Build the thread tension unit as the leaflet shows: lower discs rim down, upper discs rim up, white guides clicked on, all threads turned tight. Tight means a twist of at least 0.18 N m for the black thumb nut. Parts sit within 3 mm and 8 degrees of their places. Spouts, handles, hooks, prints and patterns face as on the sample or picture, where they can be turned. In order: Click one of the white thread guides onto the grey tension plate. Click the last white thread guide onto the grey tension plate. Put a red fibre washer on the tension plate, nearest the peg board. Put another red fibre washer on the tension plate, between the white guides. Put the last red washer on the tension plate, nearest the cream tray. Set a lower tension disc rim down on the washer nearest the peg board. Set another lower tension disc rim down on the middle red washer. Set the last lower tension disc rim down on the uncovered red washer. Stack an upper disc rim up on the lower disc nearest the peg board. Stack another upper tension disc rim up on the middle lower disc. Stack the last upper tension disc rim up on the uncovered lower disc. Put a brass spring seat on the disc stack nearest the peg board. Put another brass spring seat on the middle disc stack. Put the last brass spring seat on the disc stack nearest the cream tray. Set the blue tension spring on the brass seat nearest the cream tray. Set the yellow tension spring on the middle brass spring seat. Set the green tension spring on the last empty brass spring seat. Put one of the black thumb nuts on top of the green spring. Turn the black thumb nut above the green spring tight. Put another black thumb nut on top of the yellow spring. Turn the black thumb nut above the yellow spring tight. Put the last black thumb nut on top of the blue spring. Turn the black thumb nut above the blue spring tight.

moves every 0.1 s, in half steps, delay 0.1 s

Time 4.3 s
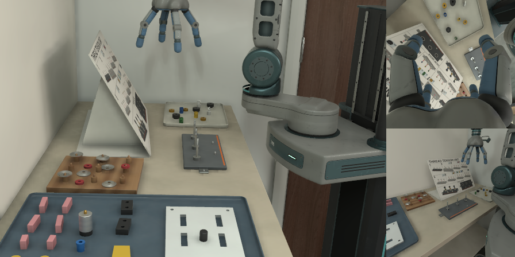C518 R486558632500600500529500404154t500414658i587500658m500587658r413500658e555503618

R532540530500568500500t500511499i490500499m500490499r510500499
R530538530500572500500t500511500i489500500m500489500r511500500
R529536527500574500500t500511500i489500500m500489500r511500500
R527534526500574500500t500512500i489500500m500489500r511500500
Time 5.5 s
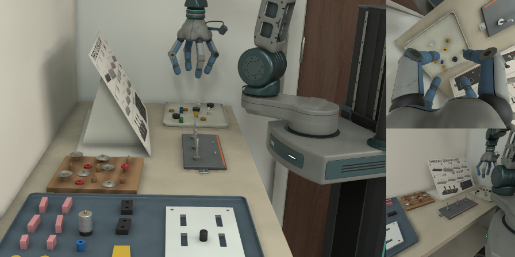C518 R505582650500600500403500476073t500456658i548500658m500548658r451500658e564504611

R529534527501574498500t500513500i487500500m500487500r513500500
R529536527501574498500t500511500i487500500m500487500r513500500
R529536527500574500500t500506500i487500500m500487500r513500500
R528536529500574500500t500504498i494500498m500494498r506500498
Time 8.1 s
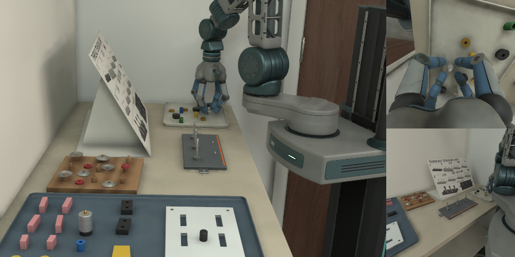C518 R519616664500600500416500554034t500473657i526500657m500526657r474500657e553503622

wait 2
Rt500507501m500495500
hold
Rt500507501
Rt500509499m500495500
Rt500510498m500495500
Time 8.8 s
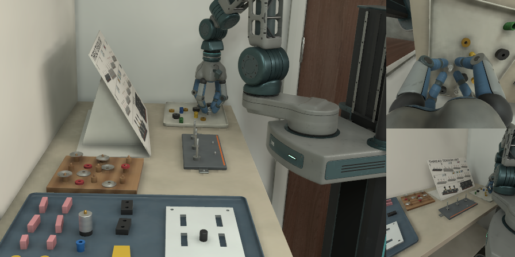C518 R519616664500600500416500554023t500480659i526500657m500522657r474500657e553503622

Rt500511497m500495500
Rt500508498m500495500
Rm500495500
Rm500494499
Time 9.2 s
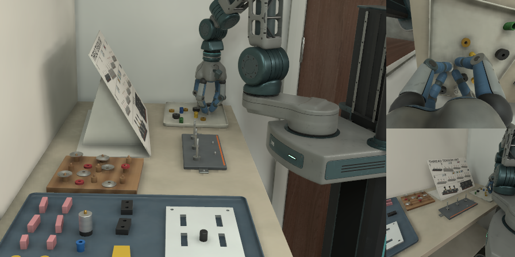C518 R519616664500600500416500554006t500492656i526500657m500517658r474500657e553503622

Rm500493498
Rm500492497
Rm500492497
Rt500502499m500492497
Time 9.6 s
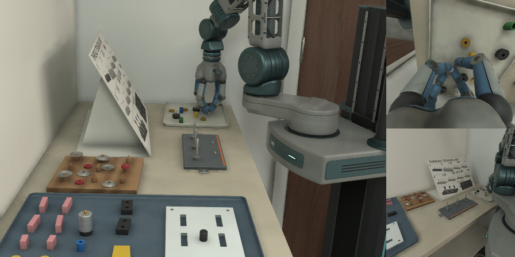C518 R519616664500600500416500554000t500493656i526500657m500512657r474500657e553503622

Rt500504498m500492496
Rt500505497m500491495
Rt500506497m500489494
Rt500507496
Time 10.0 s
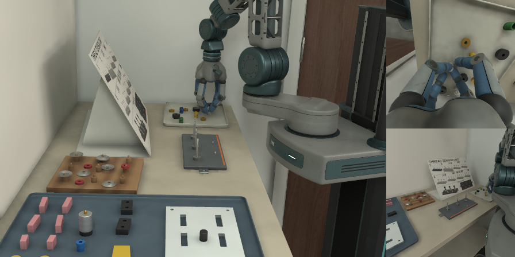C518 R519616664500600500416500554000t500492656i526500657m500510657r474500657e553503622

Rt500508496m500489494
hold
hold
hold
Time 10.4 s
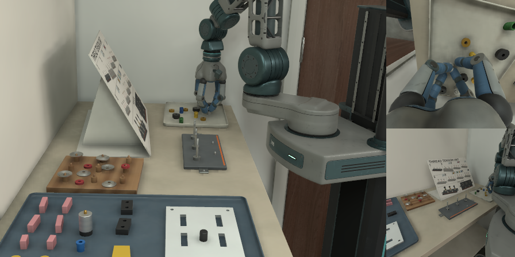C518 R519616664500600500416500554000t500493656i526500657m500510657r474500657e553503622

hold
R500492500
R501484498
R501476485
R499474472500502500500
R501476449500510500500
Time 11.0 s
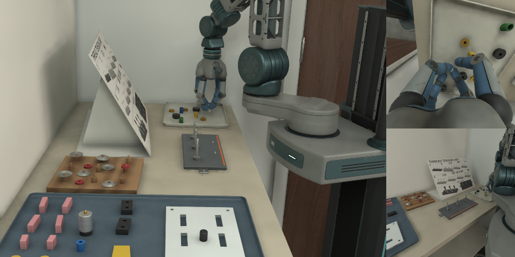C518 R519613663500600500416500554000t500493656i526500657m500510657r474500657e555503619

R501480432500520500500
R500486428500524500500e505504415
R501490432500526500500e484502409
R499492432500528500500e482502413
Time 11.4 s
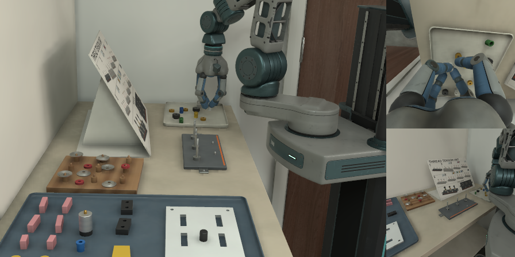C518 R519609651499600500423500564000t500494656i526500657m500510657r474500657e559504605

R501492420498534499500e492502408
R503490401498542499500e506502400
R502488388501546498500e522502397
R500488386501546498500e535502406
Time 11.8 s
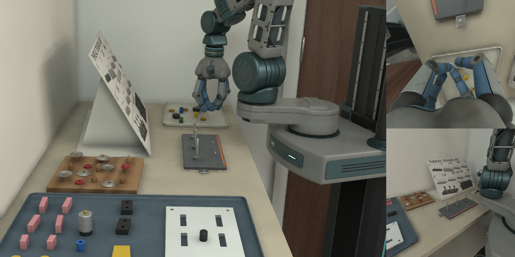C518 R519607633499600500442500581000t500494656i526500657m500510657r474500657e557504584

R502490388500546500500e543502420
R502490388500546500500e548498430
R502492394498542499500e547496447
R501496403498538499500e543496462
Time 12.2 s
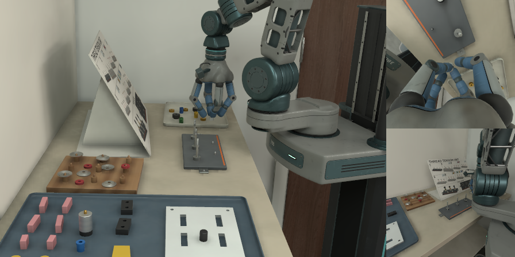C518 R519605612499600501469499595000t500494656i526500657m500510657r474500657e566505566

R500504422498528499500e534496476
R501510437500516500500e522496487
R498518457500508500500
R498526476
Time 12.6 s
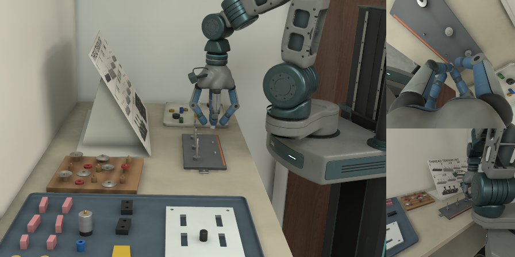C518 R520605591500600501494499600000t500494656i526500657m500510657r474500657e574504560

R500528489
R499522496
R501514498
hold
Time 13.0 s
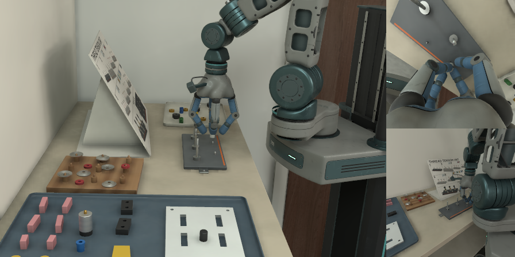C518 R520610588500600501495499600000t500494656i526500657m500510657r474500657e572503561

hold
hold
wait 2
R504504501
R506508502
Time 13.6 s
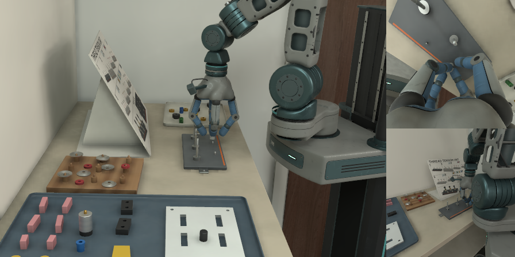C518 R520611588500600500495500600000t500494656i526500657m500510657r474500657e572503561

R503508503
R501508503
R500506500
R500506500
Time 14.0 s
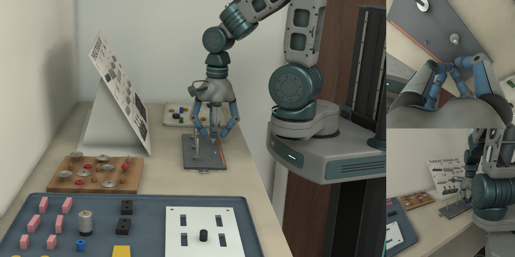C518 R520613588500600500495500600000t500494656i526500657m500510657r474500657e571503562

R500506500
R500506500
R498506499
R498506499
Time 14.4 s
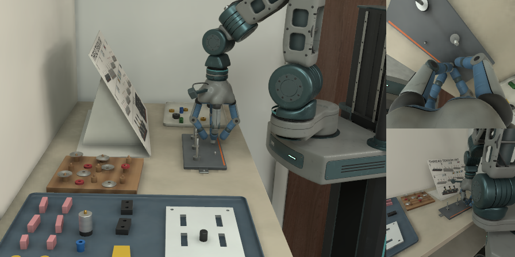C518 R520614588500600500495500600000t500494656i526500657m500510657r474500657e570503562

hold
hold
hold
R500504500
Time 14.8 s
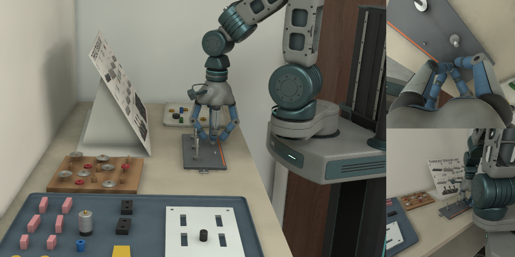C518 R520615588500600501495500600000t500494656i526500657m500510657r474500657e569503562

R500508500
R501510498
R500512500t500500499m500492496
R500516500498500499500m500491495
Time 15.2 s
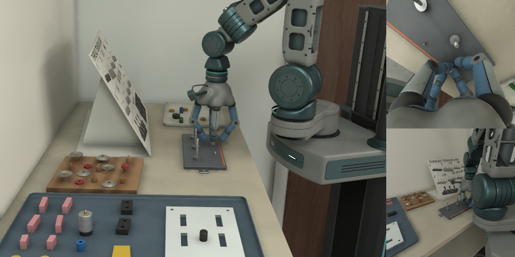C518 R520615588500600501495499600000t500494656i526500657m500510656r474500657e569503563

R500518500m500490495
R501520498t500502500m500491496
R501524498t500504500m500493497
R501528498t500506500m500493498
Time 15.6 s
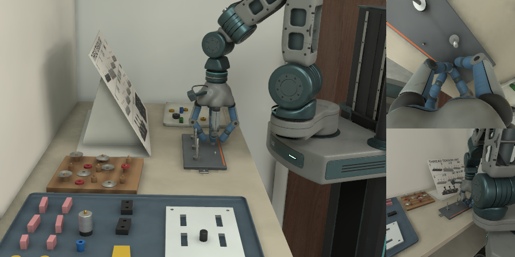C518 R520616588500600500495500600000t500492655i526500657m500508655r474500657e568503563

R498502499500500500500
R500502500
Rm500492497
Rm500493497
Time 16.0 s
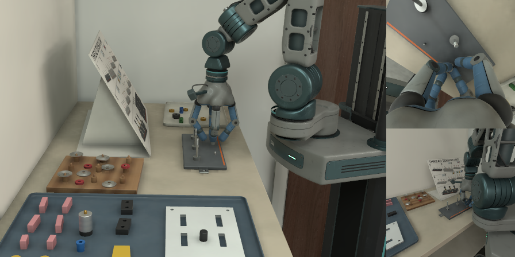C518 R520615588499600500495500600000t500493657i526500657m500510657r474500657e569503562

Rm500494497
Rm500494498
Rt500504498m500496498
R500506500t500502499m500498499
R500504500t500499500i501500500m500501500r499500500
Rt500497500i503500500m500503500r497500500
Rt500495500i506500500m500505500r494500500
R500502500t500484500m500513500
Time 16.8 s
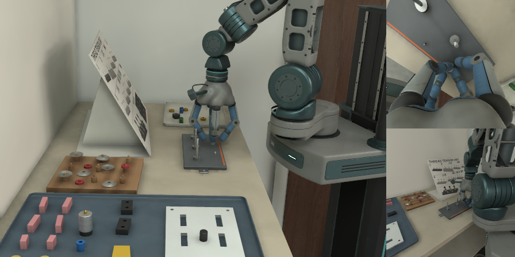C518 R520615588499600500495500600000t500492657i526500657m500511658r474500657e569503562

R500498500t500482500i501500500m500515500r499500500
R500486500t500487500i496500500m500511500r504500500
R499474502t500497500i493500500m500503500r507500500
R499466508t500502500i492500500m500499500r508500500
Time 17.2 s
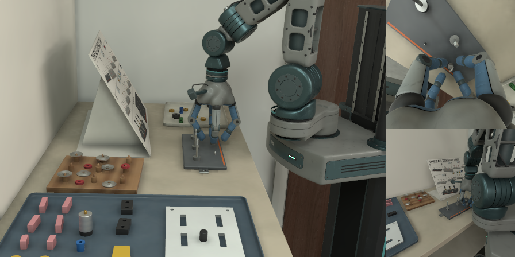C518 R520614588500600500495500600029t500475657i530500657m500524657r470500657e570503562

R498466516t500503500m500498500
R497470531
R495476543
R493482555
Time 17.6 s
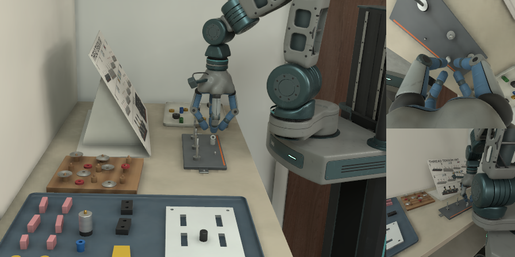C518 R520607592499600500495500600026t500477657i522500657m500523657r477500657e573504560

R492488565
R491492580503502499500
R490496592
R489496602
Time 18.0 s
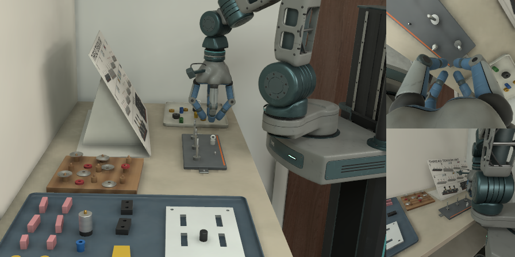C518 R518604605500600500496500600026t500478657i522500657m500523657r478500657e566503564

R490496607502502501500
R490496607504502499500
R488496604
R488496604
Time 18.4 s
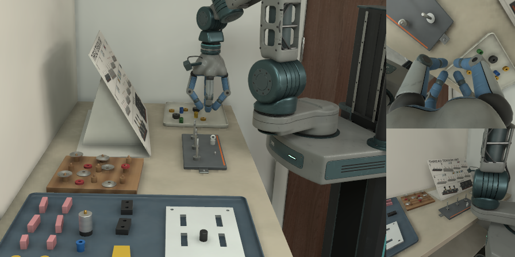C518 R516603628500600502497498600026t500478657i522500657m500523657r478500657e555503577

R488496606504502501500
R490496607
R488496604
R490496605503502499500
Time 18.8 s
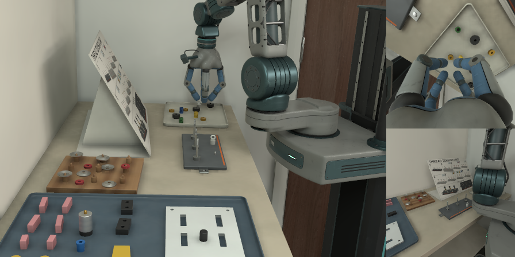C518 R513602650500600503498497600026t500478657i522500657m500523657r478500657e546505592

R489496602504502499500
R489496591
R491496578e481540548
R495498556
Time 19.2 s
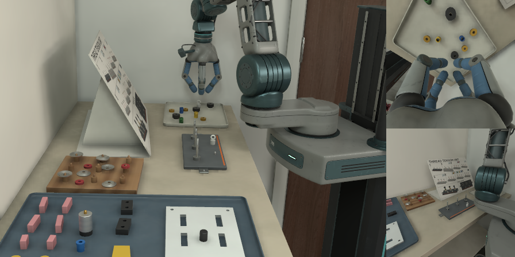C518 R511601672501600504499496600026t500478657i522500657m500523657r478500657e540508609

R497500531
R498500518
hold
R501498498
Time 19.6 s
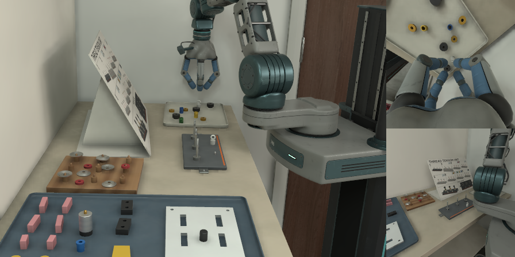C518 R510601681501600504499496600026t500478657i522500657m500523657r478500657e537514615

hold
hold
hold
hold
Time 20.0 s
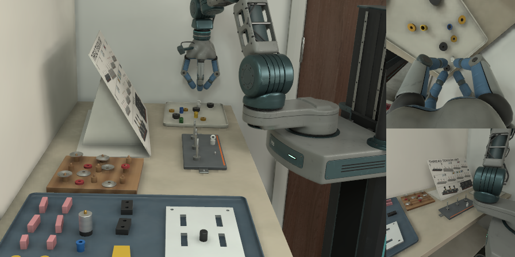C518 R510601681500600505499495600026t500478657i522500657m500523657r478500657e538513615

R499504502
R501508504500502500500
R500510506
R500510506500502500500
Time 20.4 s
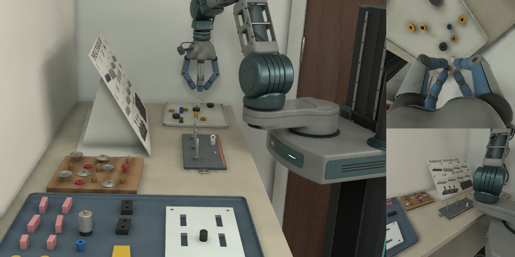C518 R510601681501600505499495600026t500478657i522500657m500523657r478500657e537514615

R500510506500502500500
R500510506
R499510504501502503500
R499510502501504503500
